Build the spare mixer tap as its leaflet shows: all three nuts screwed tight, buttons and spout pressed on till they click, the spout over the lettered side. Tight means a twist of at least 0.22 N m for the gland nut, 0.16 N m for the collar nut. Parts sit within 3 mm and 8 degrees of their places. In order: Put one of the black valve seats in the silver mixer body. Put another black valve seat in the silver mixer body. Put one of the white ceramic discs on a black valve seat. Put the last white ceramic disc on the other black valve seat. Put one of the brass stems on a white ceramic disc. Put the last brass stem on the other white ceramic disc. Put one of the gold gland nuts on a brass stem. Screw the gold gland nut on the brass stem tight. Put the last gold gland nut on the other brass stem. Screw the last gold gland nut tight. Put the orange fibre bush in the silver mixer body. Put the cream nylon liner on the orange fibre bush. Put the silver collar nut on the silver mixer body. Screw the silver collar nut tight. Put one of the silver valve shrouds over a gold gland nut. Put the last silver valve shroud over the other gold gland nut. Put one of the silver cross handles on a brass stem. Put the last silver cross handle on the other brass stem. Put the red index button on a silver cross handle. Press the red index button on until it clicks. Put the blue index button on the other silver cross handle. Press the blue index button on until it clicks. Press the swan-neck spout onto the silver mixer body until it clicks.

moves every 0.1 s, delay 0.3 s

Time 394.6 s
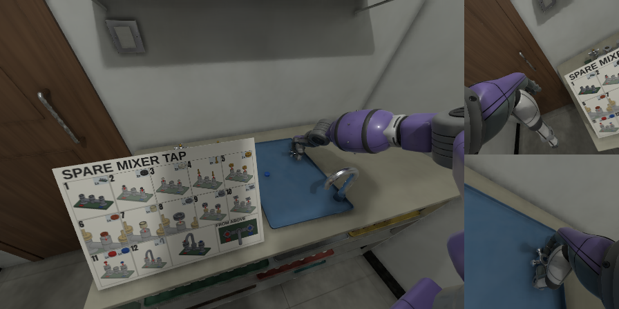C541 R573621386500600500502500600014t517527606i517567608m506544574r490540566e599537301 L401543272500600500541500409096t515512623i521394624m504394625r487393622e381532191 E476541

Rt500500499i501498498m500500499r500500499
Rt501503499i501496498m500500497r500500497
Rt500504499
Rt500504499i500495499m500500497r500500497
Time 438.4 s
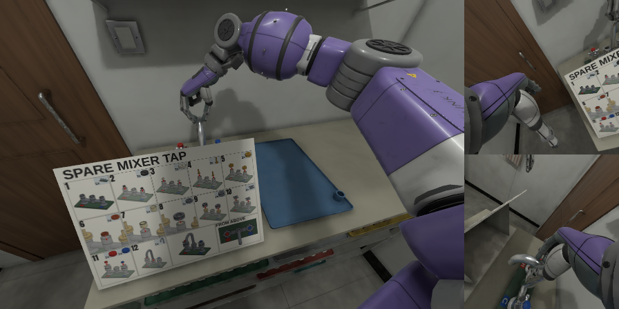C541 R475557357499600500401499485013t516532624i524561625m506560624r490543556e556519320 L401543272500600500541500409096t515512623i521394624m504394625r487393622e381532191 E476541

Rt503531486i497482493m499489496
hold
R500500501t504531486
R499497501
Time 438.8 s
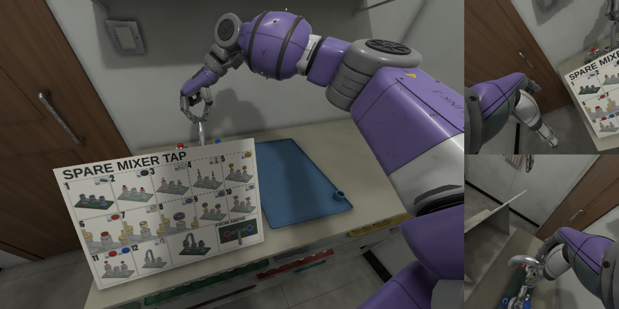C541 R475557357499600500401499485012t515533624i524560625m506560624r490543556e556519320 L401543272500600500541500409096t515512623i521394624m504394625r487393622e381532191 E476541

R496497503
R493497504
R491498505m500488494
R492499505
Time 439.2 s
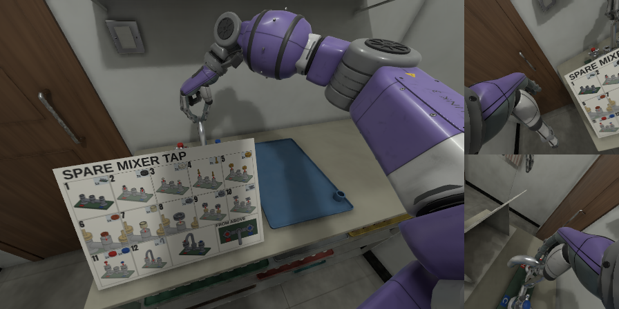C541 R474556358500600500401500485011t514534623i525560625m506560625r490543556e555519320 L401543272500600500541500409096t515512623i521394624m504394625r487393622e381532191 E476541

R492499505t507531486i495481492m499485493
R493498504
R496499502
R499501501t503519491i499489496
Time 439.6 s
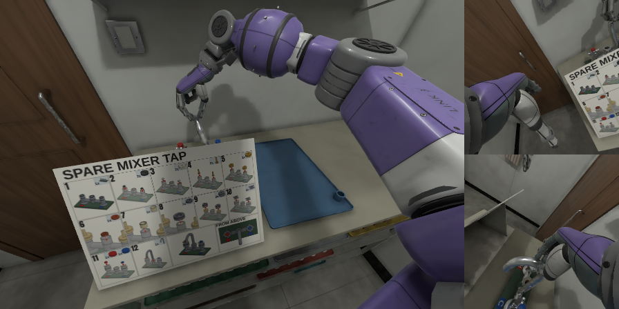C541 R471556360500600500401500485010t513535623i524559625m506560625r490543556e550519321 L401543272500600500541500409096t515512623i521394624m504394625r487393622e381532191 E476541

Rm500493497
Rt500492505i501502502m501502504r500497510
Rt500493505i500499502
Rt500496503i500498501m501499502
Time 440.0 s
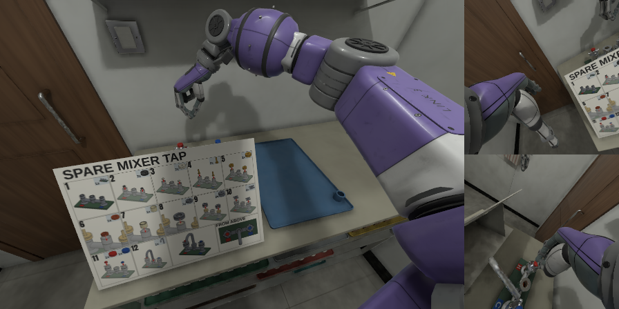C541 R470556361500600500401500485000t515548619i523553624m505552621r490543556e548519321 L401543272500600500541500409096t515512623i521394624m504394625r487393622e381532191 E476541

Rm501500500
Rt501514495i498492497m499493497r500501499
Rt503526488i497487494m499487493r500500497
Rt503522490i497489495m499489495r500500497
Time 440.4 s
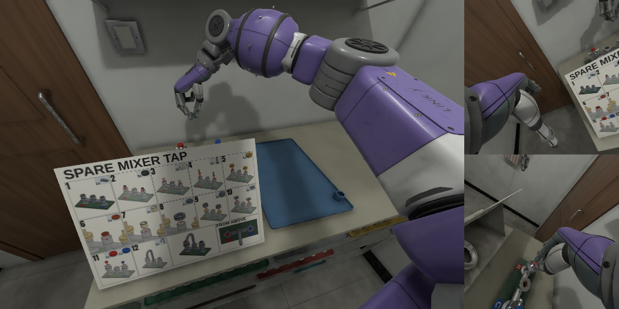C541 R470556361500600500401500485000t515542624i524553626m506553625r490540565e548519321 L401543272500600500541500409096t515512623i521394624m504394625r487393622e381532191 E476541

Rt501513495i498493497m498494497r500500497
Rt500504498i499498499m497499499r500500497
Rt500500499i500499500m499500500r500500497
Rr500500497
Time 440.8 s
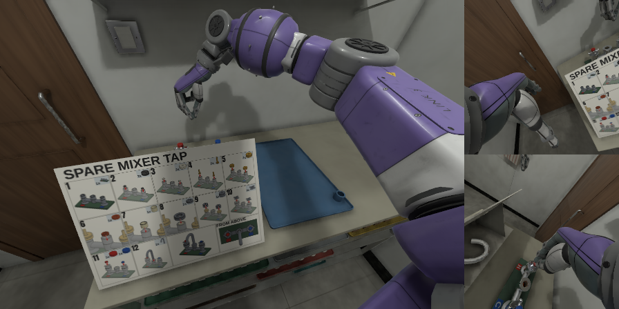C541 R470556361500600500401500485000t516545623i524551625m508551624r490540563e548519321 L401543272500600500541500409096t515512623i521394624m504394625r487393622e381532191 E476541

Ri500501500r500501498
Rt499492502i501510502m499495495
Rt499476504i500528504m498488479r500500502
Rt498461503i495542501m499490462r500499505
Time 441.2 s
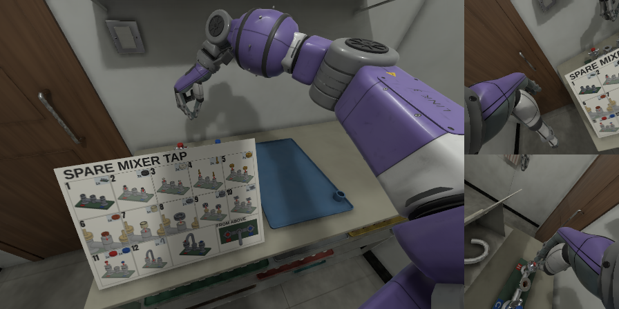C541 R470556361500600500401500485000t515543623i524552626m506551625r490540559e548519321 L401543272500600500541500409096t515512623i521394624m504394625r487393622e381532191 E476541

Rt501458499i491540496m500499461r500499506
Rt501467496i493523495m501504475r500500505
Ri495512496m502502492r500500503
Rm501501496
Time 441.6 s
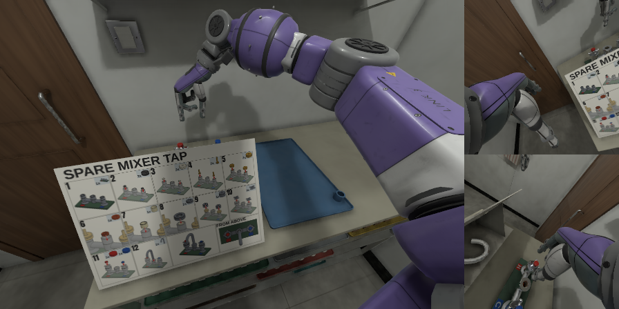C541 R470556361500600500401500485046t514506627i520594628m504540585r490540563e548519321 L401543272500600500541500409096t515512623i521394624m504394625r487393622e381532191 E476541

hold
R501500500t500506501i500498501
R512501499500502500500t500512501i500492501
R526502497500504500500t500515501i500488501
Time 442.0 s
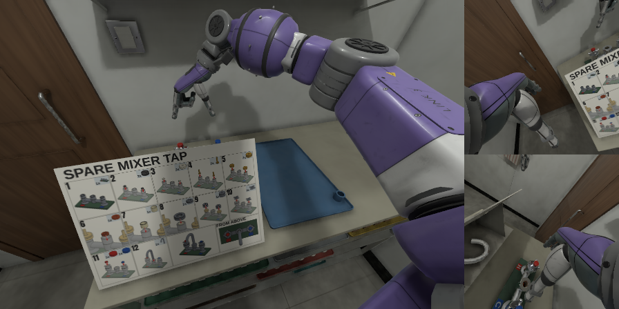C541 R470556361500600500401500485071t515488623i515604624m506543575r490540566e548519321 L401543272500600500541500409096t515512623i521394624m504394625r487393622e381532191 E476541

R542503495500507500500t500513500i500487500
R551503494500508500500t500512500i500488500
R556504494500509500500t500514500i500488500e558503484
R556504493499509500500t500513500i500488500e553501481
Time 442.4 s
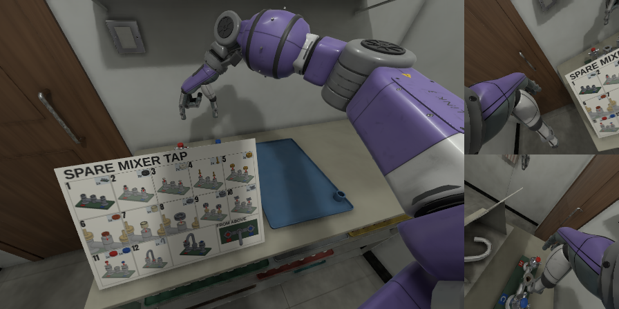C541 R477557360500600500401500489052t515502624i515593625m506544574r490540566e554520320 L401543272500600500541500409096t515512623i521394624m504394625r487393622e381532191 E476541

R556504493499510500500t500511500i500488500
R557503493500510500500t500504499i500494499
R557505493499509499500t500497500i500499500
R556504494499509499500t500501500i500498500
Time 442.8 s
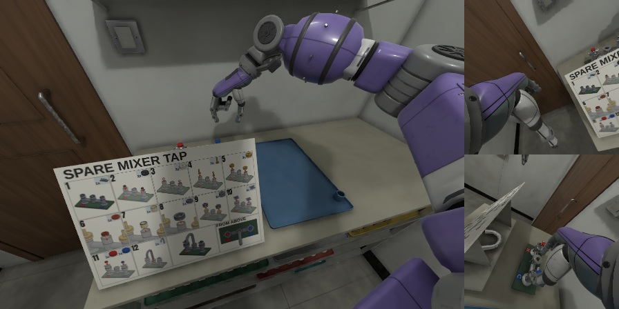C541 R499558357499600500400499502028t515518624i515577625m506544574r490540566e577521315 L401543272500600500541500409096t515512623i521394624m504394625r487393622e381533191 E476541

R556504494499509500500t501509499i501490499m500500499r500500499
R556504494500509500500t500501500i500499500m500500501r500500501
R557504493500509500500t500503500i500497500m500500501r500500501
R557504493499509499500t499498501i499503501
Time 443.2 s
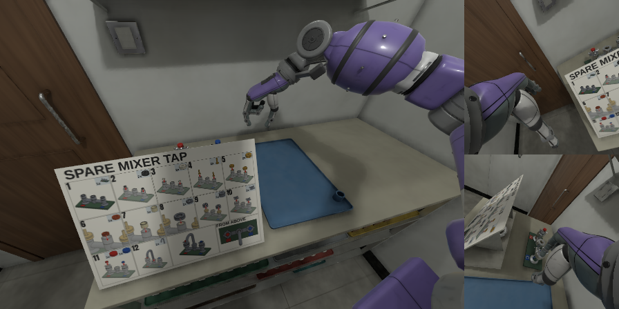C541 R522560355500600500401500516023t515520624i516573625m506543574r490540566e596525304 L401543272500600500541500409096t515512623i521394624m504394625r487393622e381532191 E476541

R557504494499509499500
R556504494500509499500
R554504494500509500500
R552504494500509500500e515510472
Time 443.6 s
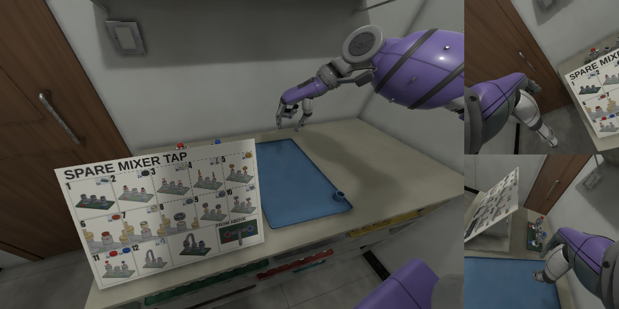C541 R546562352500600500404500528019t515523624i516570626m506543575r490540567e609529290 L401543272500600500541500409096t515512623i521394624m504394625r487393622e381532191 E476541

R541503495500507499500e511509480
R528502497500505499500e507506488
R514500499e503501494
Re502500498
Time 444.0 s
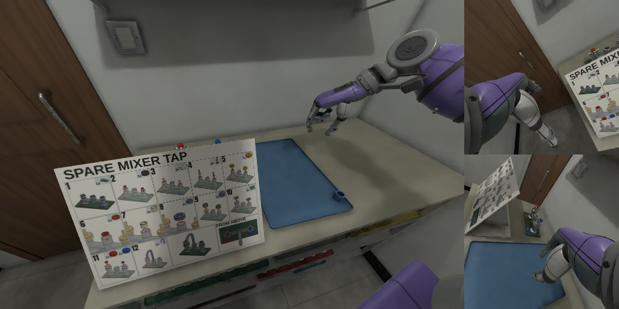C541 R568563349500600500409499540020t515522625i515571626m506543575r490540567e617532277 L401543272500600500541500409096t515512623i521394624m504394625r487393622e381532191 E476541

hold
hold
hold
B499498504
B496495512
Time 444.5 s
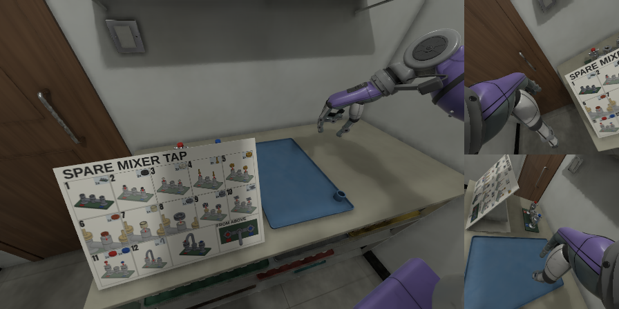C541 R573563349500600500410500543020t515522625i515571626m506543575r490540567e619534274 L401542272500600500541500409096t515512623i521394624m504394625r487393622e381532191 E476541

B492491522
B489487532
B486483541
B483479550
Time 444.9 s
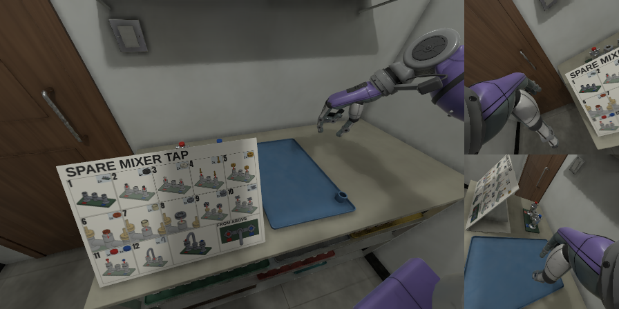C541 R573563349500600500410500543020t515522625i515571626m506543575r490540567e619534273 L401543272500600500541500409096t515512623i521394624m504394625r487393622e381532192 E476541

B481476558
B479473564
B477470571
B475467577
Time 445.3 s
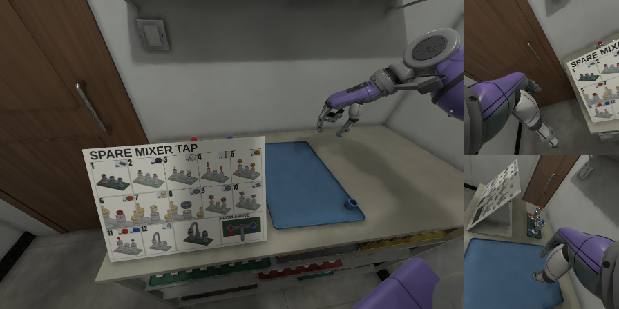C541 R573563349500600500410500543020t515522625i515571626m506543575r490540567e619534274 L401542272500600500541500409096t515512623i521394624m504394625r487393622e381532191 E476541

B474466581
B473464584
B473464584
B472463587
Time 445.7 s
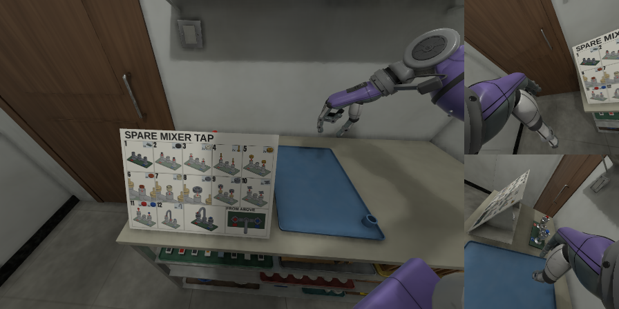C541 R573563349500600500410500543020t515522625i515571626m506543575r490540567e618534271 L401542272500600500541500409096t515512623i521394624m504394625r487393622e379532196 E476541

B473463586
B473464583
B474466580
B475467578
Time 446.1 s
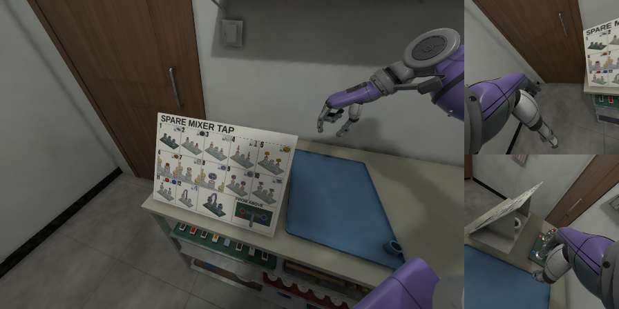C541 R573563349500600500410500543020t515522625i515571626m506543575r490540567e618534271 L401542272500600501541500409096t515512623i521394624m504394625r487393622e378532196 E476541

B477469573
B479472565
B480475560
B483479552
